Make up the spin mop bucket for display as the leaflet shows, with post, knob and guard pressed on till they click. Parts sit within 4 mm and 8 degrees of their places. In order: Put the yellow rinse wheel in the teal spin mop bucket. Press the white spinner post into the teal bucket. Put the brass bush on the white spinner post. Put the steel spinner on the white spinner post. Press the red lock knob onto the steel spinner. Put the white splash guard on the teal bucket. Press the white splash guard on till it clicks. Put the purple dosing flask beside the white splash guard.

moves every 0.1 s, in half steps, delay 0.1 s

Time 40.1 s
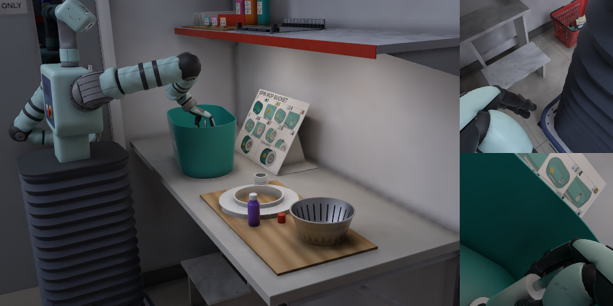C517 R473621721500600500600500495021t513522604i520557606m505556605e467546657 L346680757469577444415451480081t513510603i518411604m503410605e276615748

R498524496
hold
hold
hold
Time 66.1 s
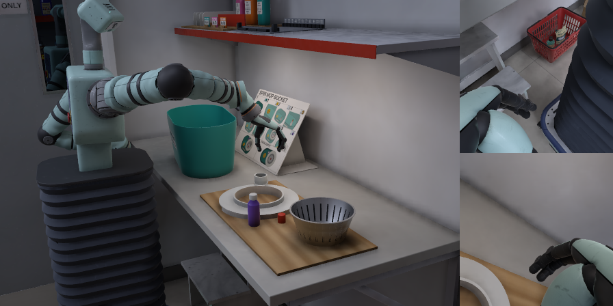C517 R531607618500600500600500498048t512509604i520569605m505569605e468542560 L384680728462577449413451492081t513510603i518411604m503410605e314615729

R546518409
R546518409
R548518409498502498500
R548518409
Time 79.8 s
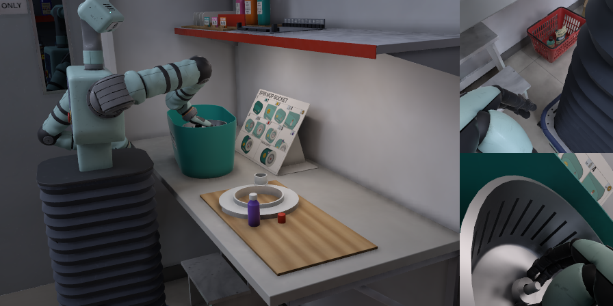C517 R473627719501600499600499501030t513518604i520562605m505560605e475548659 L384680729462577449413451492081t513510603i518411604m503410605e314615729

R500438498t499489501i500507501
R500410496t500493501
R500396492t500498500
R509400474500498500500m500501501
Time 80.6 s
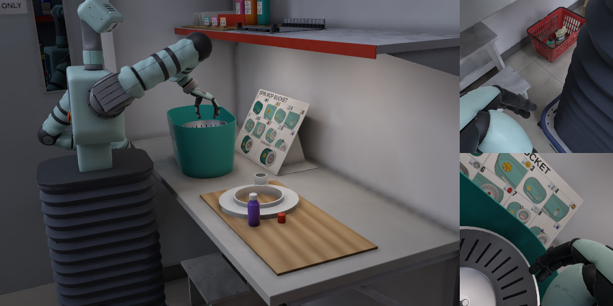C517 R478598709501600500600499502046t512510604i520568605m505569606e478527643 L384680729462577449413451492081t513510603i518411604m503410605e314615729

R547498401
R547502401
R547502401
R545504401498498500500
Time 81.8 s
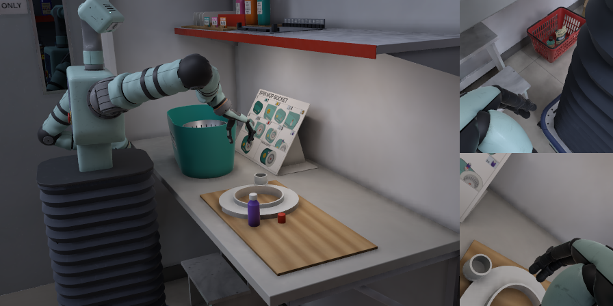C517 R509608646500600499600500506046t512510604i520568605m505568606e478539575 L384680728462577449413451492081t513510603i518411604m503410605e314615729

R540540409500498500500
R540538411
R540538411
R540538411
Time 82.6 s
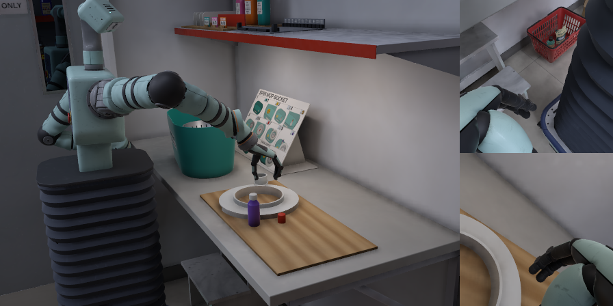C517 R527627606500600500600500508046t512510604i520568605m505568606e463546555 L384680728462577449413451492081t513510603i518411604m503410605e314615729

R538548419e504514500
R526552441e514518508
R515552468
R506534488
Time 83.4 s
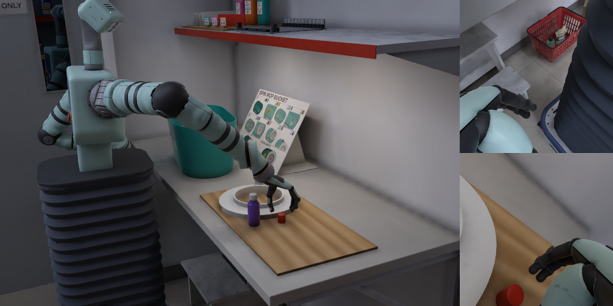C517 R536643587500600500600500508046t512510604i520569605m505568606e465552555 L384680728462577449413451492081t513510603i518411604m503410605e314615729

hold
hold
R500496506
hold
hold
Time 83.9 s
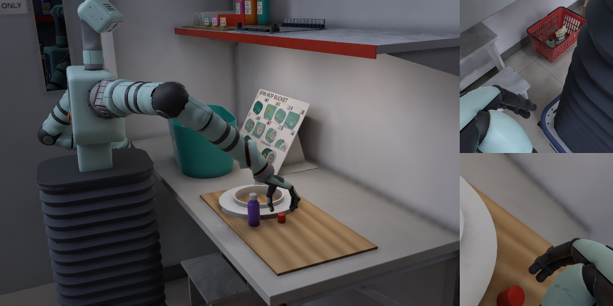C517 R536643588500600500600500508046t512510604i520569605m505568606e465552555 L384680728462577449413451492081t513510603i518411604m503410605e314615729

R498512502t500501500i500499500m500498500
R498528502t500505500i500495500m500495500
R498530500m500495500
R498522500500498500500t500505500i500495500m500494500
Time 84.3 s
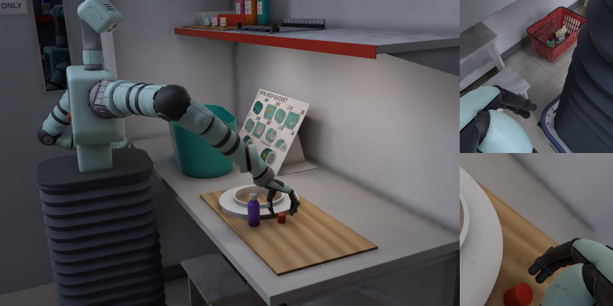C517 R536647588500600500600500508041t513512604i520566606m505566606e466555556 L384680728462577449413451492081t513510603i518411604m503410605e314615729

R498510500t500504500i500495500
Rt500504500m500497500
R498496502t500502500i500498500
Rt500507499i500496499m500495499
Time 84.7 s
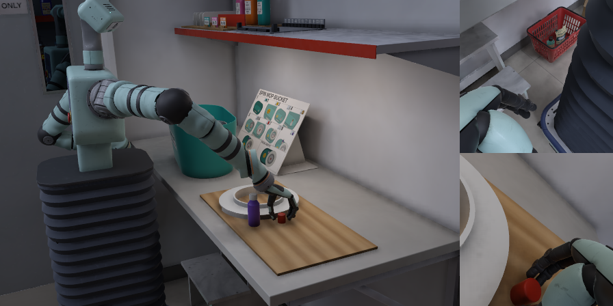C517 R536650588500600500600500509031t513517604i520561606m505561606e467557556 L384680728462577449413451492081t513510603i518411604m503410605e314615729

Rt500503500i500495500m500495500
Rt500504500m500495500
Rt500503500i500496500m500495500
Rt500503500i500496500
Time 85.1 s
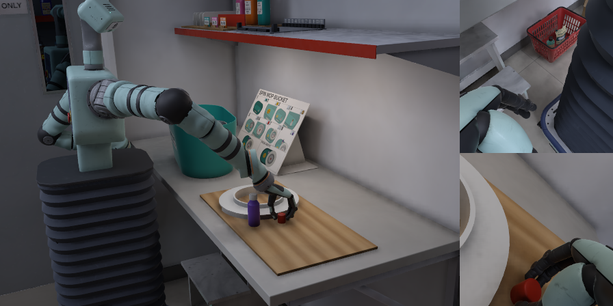C517 R536650588500600500600500509022t513521604i520556605m505556605e467557556 L384680728462577449413451492081t513510603i518411604m503410605e314615729

Rt500501500
Rt500505499i500498499m500498499
Rt501512497i499495498m500495498
Rt501516495i499493498m500493497
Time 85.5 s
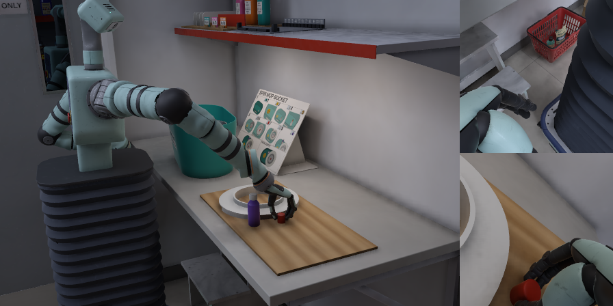C517 R536650588500600500600500509019t513522604i520554605m505553605e467557556 L384680728462577449413451492081t513510603i518411604m503410605e314615729

hold
Rt501515496i499492498m499492497
hold
hold
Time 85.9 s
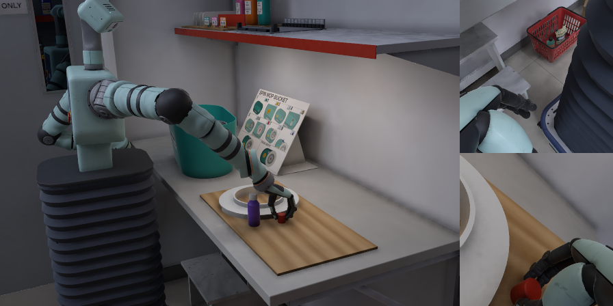C517 R536650588500600500600500509017t513524604i520554605m505553605e467557556 L384680728462577449413451492081t513510603i518411604m503410605e314615729

R498466504
R496434510500498500500
R483422532500488500500
R470424561500478500500
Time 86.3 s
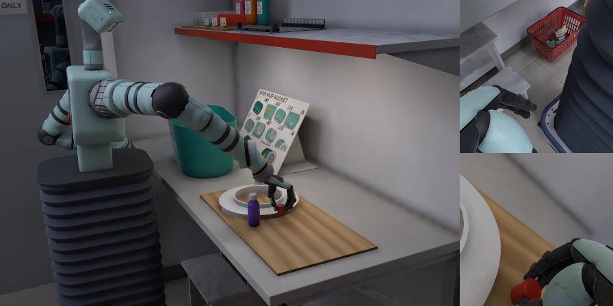C517 R535641590500600500599500511017t513524604i520554605m505553605e465553555 L384680728462577449413451492081t513510603i518411604m503410605e314615729

R464436577500472500500
R460448585500472502500
R458452589500472502500
R458454591500472500500e508480512
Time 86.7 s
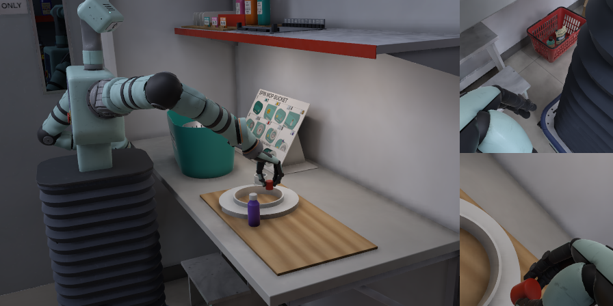C517 R527628607500600499595500531017t513524604i520554605m505553605e462546554 L384680728462577449413451492081t513510603i518411604m503410605e314615729

R458454591500472500500
R458454591500472502500
R458454591502472502500
R456454589502472502500
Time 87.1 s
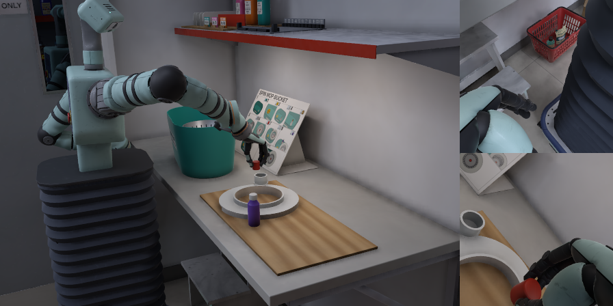C517 R518618626500600499587500550017t513524604i520554605m505553605e464543557 L384680728462577449413451492081t513510603i518411604m503410605e314615729

R458454589500472502500
R458454589500474500500
R458454589502474500500
R458454589502472500500
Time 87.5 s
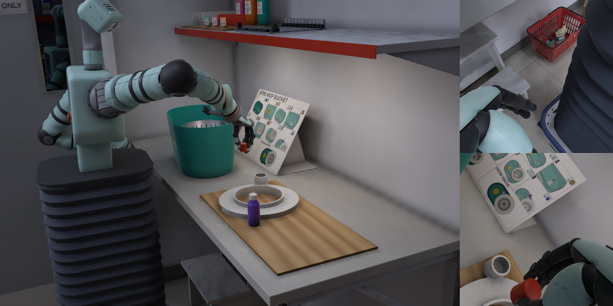C517 R509609646500600499574500567017t513524604i520554605m505553605e470540563 L384680728462577449413451492081t513510603i518411604m503410605e314615729

R458454587500472500500e533478555
R458456589500474502500e534474559
R458462591500474502500e534480563
R456468591502472500500e532486569
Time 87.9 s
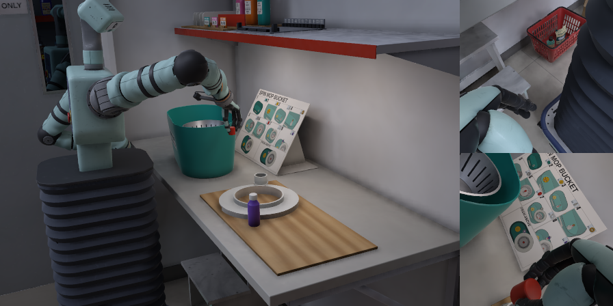C517 R500600666500600499559501581017t513524604i520554605m505553605e477536575 L384680728462577449413451492081t513510603i518411604m503410605e314615729

R454476593502472500500e530486573
R454482593502472500500e528490581
R452490595502472500500e526498587
R454494595500474500500e522502591
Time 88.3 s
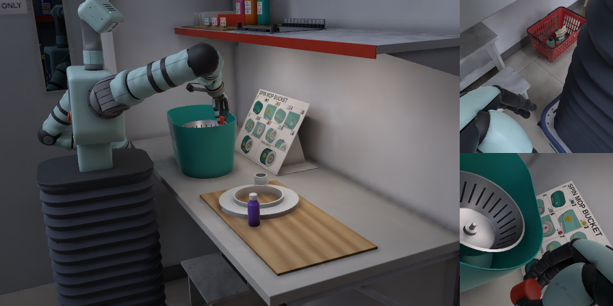C517 R489595687500600499540501592017t513524604i520554605m505553605e484532591 L384680728462577449413451492081t513510603i518411604m503410605e314615729

R454496595500474500500
R454498593502474500500
R456510591504474500500
R458528583502472500500
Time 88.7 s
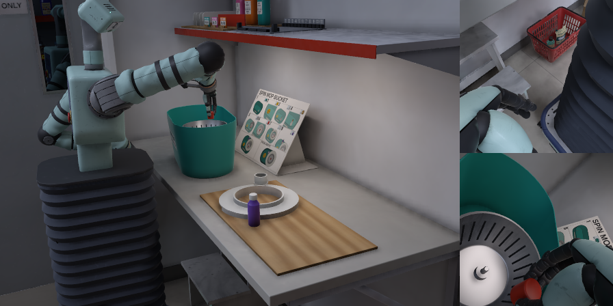C517 R478596710500600499518501598017t513524604i520554605m505553605e488535617 L384680729462577449413451492081t513510603i518411604m503410605e314615729

R470556561502472500500
R483580536502476500500
R492580514504484500500
R498566500504492500500
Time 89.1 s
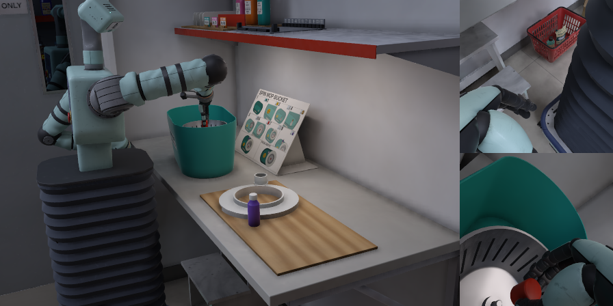C517 R473610720500600499502501600017t513524604i520554605m505553605e489544627 L384680729462577449413451492081t513510603i518411604m503410605e314615729

R500536494502496500500
R500508496
hold
R498498498
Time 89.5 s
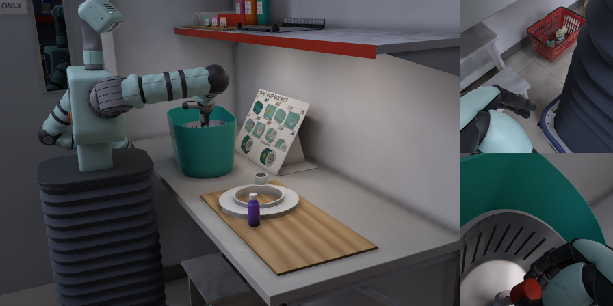C517 R473617720499600500499500600017t513524604i520554605m505553605e489552628 L384680728462577449413451492081t513510603i518411604m503410605e314615729

hold
R500500494504500498500t500515495i499491497m501493497
R500504494508500498500
R500506494
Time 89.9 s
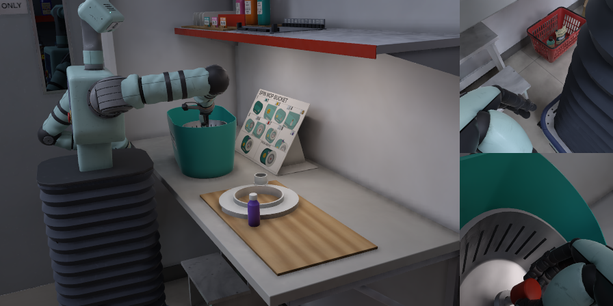C517 R473617720500600502499498600017t513524604i520553605m505553605e490552628 L384680729462577449413451492081t513510603i518411604m503410605e314615729

R500508496
R498508498
R498508498
R498508498
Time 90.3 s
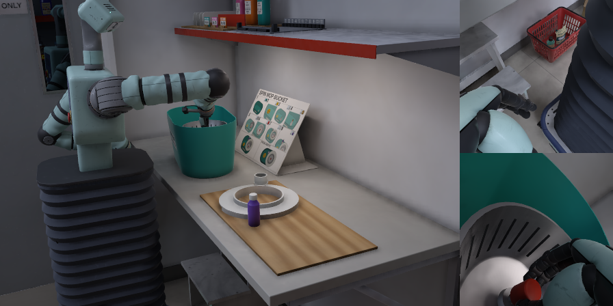C517 R473620720500600503499497600017t512523604i520553605m506553605e490555627 L384680729462577449413451492081t513510603i518411604m503410605e314615729

R498508498
R498508498
R500506498
hold
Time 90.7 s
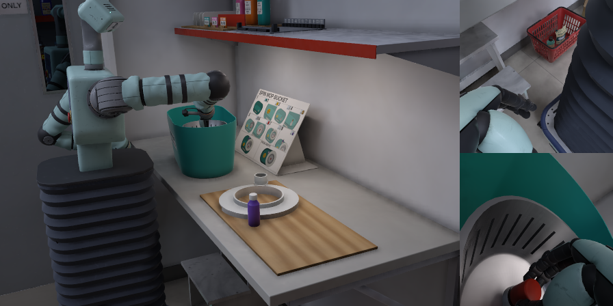C517 R473622720500600503499497600017t512523604i520553605m506553605e490556627 L384680729462577449413451492081t513510603i518411604m503410605e314615729

hold
Rt503519494i498490497m499491497
R498504498t504524491i498488496m499489496
R498510498t504525490i498487495m499488495
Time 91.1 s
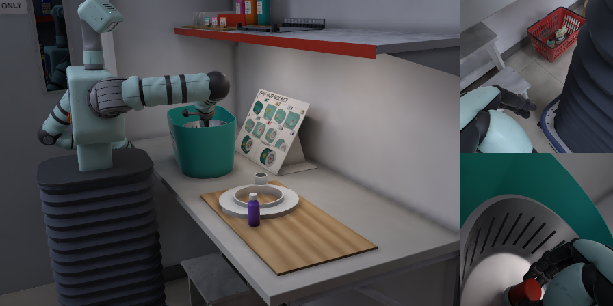C517 R473622720500600503499497600017t512524604i520553605m506553605e490557627 L384680729462577449413451492081t513510603i518411604m503410605e314615729

R500514498t504526490i497486495m499487495
R500514498
R500512498m498487495
R500512498i498488496
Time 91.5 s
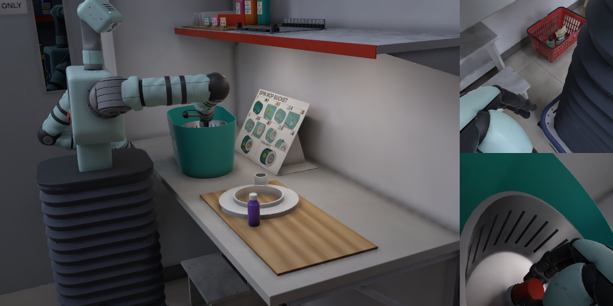C517 R473623720501600504499496600015t513524604i519552605m507553605e490558627 L384680728462577449413451492081t513510603i518411604m503410605e314615729

R500514498
R500516498
hold
R502516498
hold
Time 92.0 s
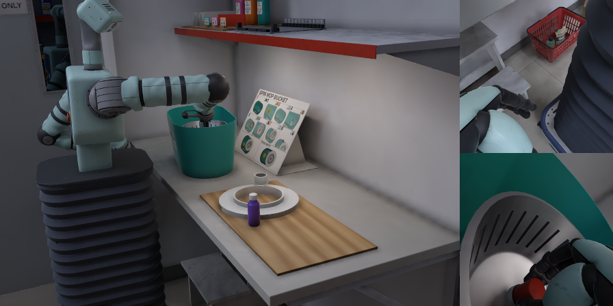C517 R473624720501600504499496600015t512524604i519551605m505552605e490558627 L384680728462577449413451492081t513510603i518411604m503410605e314615729

R502518498
hold
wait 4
R502502498t502524491i499489496
Rt502521493i499491497m500489496
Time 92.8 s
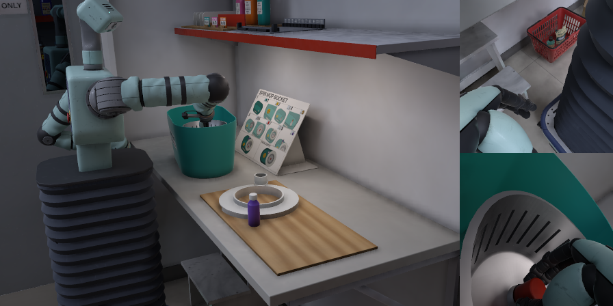C517 R473624720501600504499496600015t513524604i519551605m505552605e490559627 L384680728462577449413451492081t513510603i518411604m503410605e314615729

R502500498t502519494m500490496
R500496496t502519494i499492497
R500496496t501518494m499491496
Rt501517495i499493498
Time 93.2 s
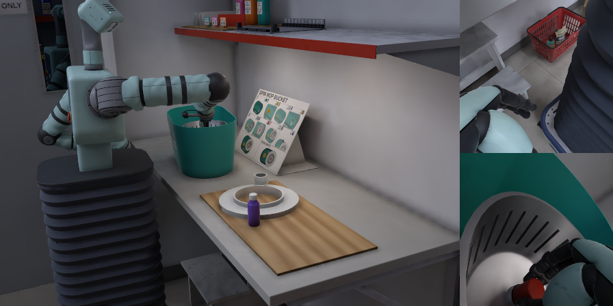C517 R473623720500600503499497600015t513524604i520551605m505552605e490558627 L384680729462577449413451492081t513510603i518411604m503410605e314615729

R500496498
Rt501516495m500491497
Rt501512496i499495498m500494497
Rt500504499i500498499m500498499
Rt500499500i500501500m499500500
Rt500499500i500501500m500501500
Rt500499500i500502500m500502500
Rt500498500i500502500m500503500
Rt500495500i500506500m500507500
Rt500495500i500507500
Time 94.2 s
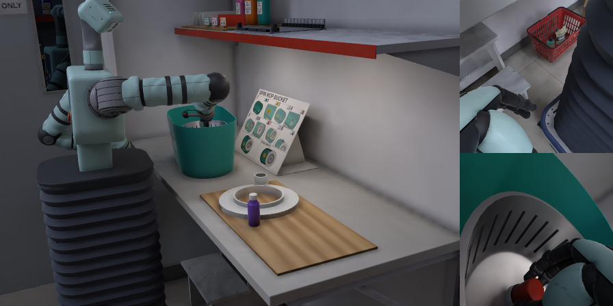C517 R473623720500600503499497600021t513521604i520554605m505555605e490558627 L384680729462577449413451492081t513510603i518411604m503410605e314615729

Rt500497500
hold
Rm501500500
hold
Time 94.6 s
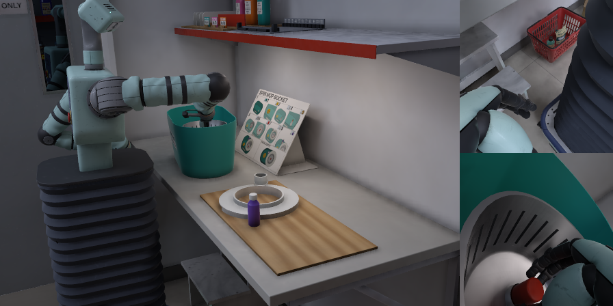C517 R473623720500600503499497600031t513517604i520561605m506561605e490558627 L384680729462577449413451492081t513510603i518411604m503410605e314615729

hold
hold
hold
R498498494
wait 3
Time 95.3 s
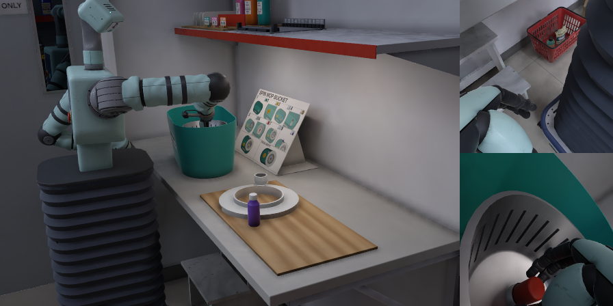C517 R473624719500600503499497600031t513517604i520561605m506561605e490558627 L384680729462577449413451492081t513510603i518411604m503410605e314615729

R498462498t500494500i500506500m500506500
R500426496t500489500i500511500m500512500
R502408490500504500500t500484500i500516500m500517500
R503402480500506500500t500483500i500517500m500517500
